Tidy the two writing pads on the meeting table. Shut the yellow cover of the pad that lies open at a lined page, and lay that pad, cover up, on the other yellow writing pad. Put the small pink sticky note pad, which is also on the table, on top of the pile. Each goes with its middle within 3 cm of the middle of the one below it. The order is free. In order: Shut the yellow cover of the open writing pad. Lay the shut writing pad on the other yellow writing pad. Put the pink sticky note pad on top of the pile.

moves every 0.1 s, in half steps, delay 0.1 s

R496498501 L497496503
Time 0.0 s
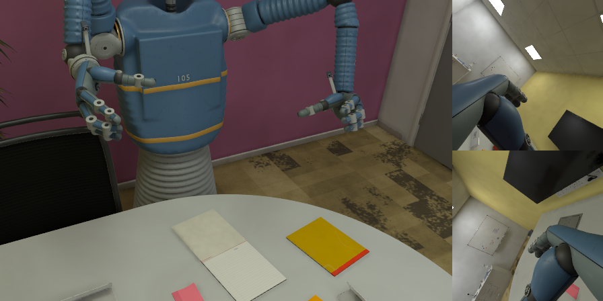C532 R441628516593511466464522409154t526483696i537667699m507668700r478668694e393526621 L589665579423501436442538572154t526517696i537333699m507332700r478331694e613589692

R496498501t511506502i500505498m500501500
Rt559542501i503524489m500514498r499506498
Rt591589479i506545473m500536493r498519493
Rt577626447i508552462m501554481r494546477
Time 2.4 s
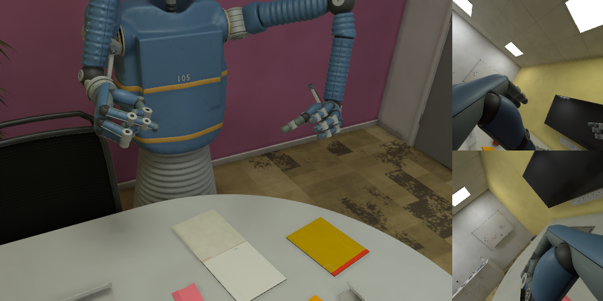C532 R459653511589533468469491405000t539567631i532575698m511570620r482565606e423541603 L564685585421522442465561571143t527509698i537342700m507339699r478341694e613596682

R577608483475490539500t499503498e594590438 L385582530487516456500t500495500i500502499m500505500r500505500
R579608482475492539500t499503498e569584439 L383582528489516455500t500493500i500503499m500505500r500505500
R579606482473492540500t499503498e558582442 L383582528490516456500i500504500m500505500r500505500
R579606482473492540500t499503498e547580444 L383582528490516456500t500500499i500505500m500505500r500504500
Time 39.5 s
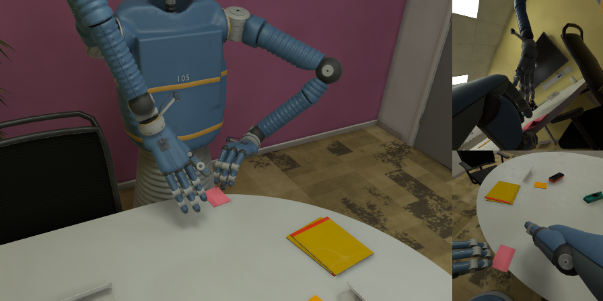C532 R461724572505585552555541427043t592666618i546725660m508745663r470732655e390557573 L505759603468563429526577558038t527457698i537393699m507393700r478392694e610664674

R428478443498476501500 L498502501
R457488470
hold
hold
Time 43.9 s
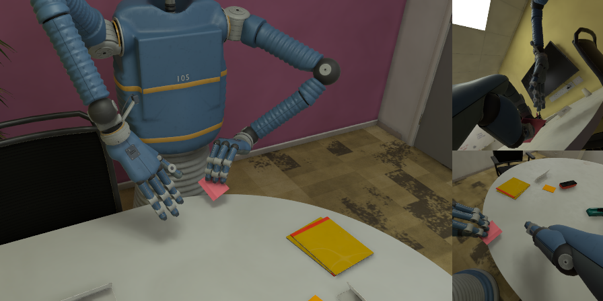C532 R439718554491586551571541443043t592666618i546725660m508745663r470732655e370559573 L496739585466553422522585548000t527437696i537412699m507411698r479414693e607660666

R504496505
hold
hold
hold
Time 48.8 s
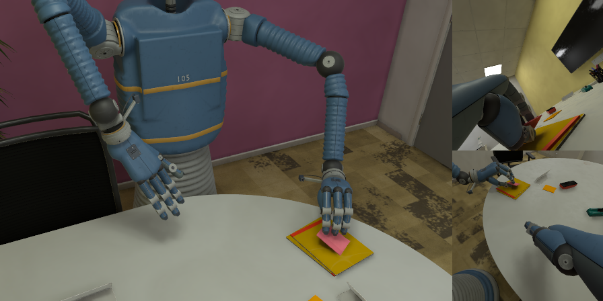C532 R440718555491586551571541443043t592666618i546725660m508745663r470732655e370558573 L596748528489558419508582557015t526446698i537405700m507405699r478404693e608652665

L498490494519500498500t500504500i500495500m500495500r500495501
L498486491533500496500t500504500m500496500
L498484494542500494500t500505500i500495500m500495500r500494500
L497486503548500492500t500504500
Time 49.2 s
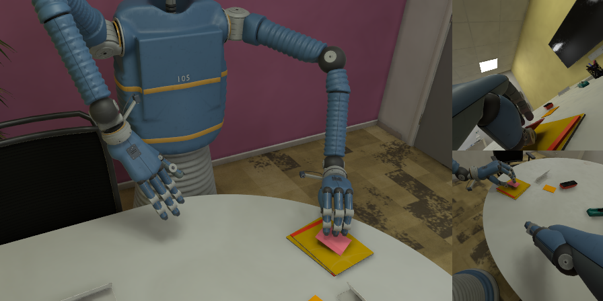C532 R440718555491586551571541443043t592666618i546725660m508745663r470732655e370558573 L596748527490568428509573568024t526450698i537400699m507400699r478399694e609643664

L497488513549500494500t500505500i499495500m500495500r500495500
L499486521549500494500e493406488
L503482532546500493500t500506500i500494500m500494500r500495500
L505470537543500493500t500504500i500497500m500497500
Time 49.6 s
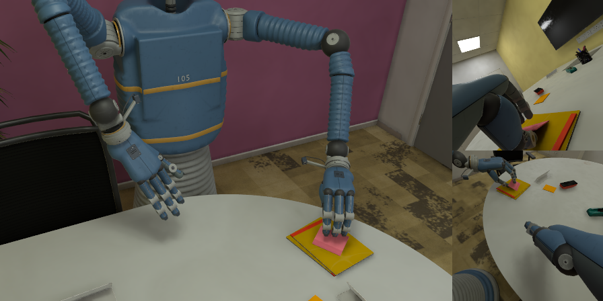C532 R440718555491586551571541443043t592666618i546725660m508745663r470732655e370558573 L596748531493586449511552585036t526456698i537394699m507394699r478394694e609626663

L504446536536500494500t500506500i500495500m500495500r500494500
L503424529530500496500t500503500r500496500
L502424537t501505500i500494500m500494500r500495500
L503436554506502498500i500496500m500496500
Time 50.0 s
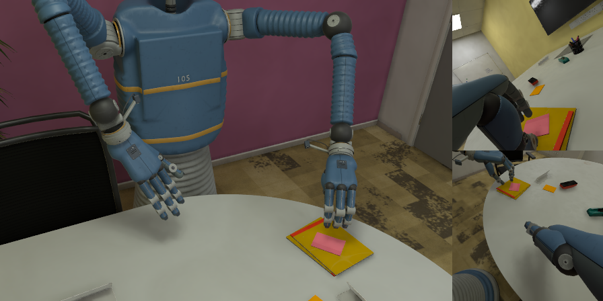C532 R440718555491586551571541443043t592666618i546725660m508745663r470732655e370558573 L597739537495594465512535593047t526461698i537389699m507389699r478388694e608610665

L507448577496502501500t500506500i500495500m500495500r500495500
L508450595491502502500t500504500
L507450600490502503500t500506500i500495500m500495500r500494500
L506452599490502503500t500504500r500497500
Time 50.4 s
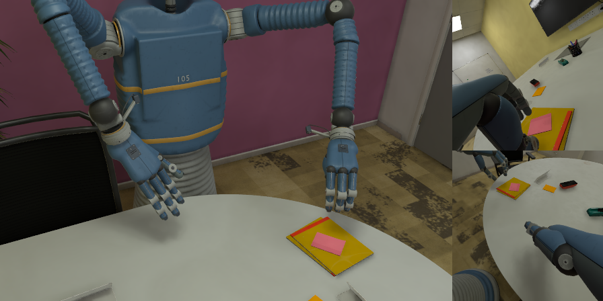C532 R440718555491586551571541443043t592666618i546725660m508745663r470732655e370559573 L600730552496592461512539591060t526468698i537382700m507382699r478381694e612601678

L503460580493502504500t500506500i500494500m500494500r500495500
L500470557495502504500i500496500m500496500
L498482533
L494490515
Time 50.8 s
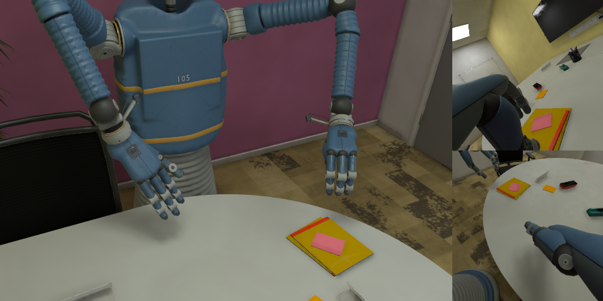C532 R440718555491586551571541443043t592666618i546725660m508745663r470732655e370559573 L601726561495591458512542590069t526473698i537378700m507377699r478377694e616599691

hold
L496494501500500500500
L496494501
hold
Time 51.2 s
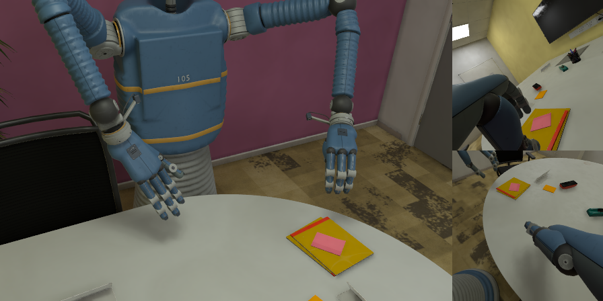C532 R440718555491586551571541443043t592666618i546725660m508745663r470732655e370558573 L601725561494591458512542590069t526473698i537378700m507377699r478377694e616598691

hold
hold
hold
hold
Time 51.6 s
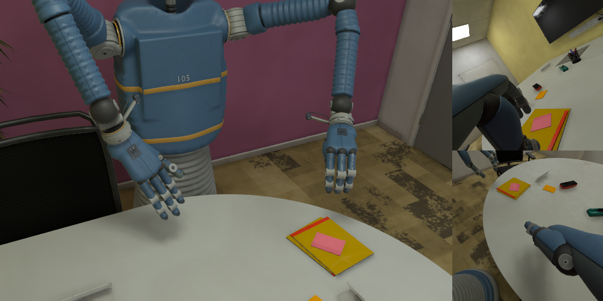C532 R440718555491586551571541443043t592666618i546725660m508745663r470732655e370558573 L600725561494591458512542590069t526473698i537378700m507377699r478377694e616598691

L496496501
hold
hold
L496496501
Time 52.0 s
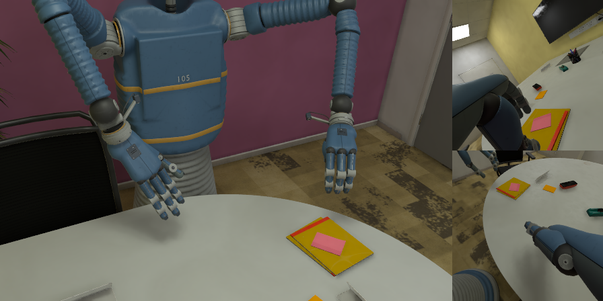C532 R440718555491586551571541443043t592666618i546725660m508745663r470732655e370558573 L600725561494591458512542590069t526473698i537378700m507377699r478377694e616598691

R498498501
done
